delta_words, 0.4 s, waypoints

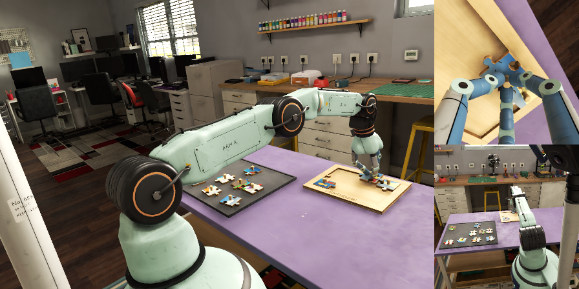R 462 512 968, 20 98 8, 86 -14 -50, 7, tips 0 -11 146, 10 7 146, -11 6 147. Base. Camera 1379, -4 34 94, 99 13 0

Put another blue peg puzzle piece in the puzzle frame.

R down 6 tipaway 0 close 7t500505497i493497496m507495496
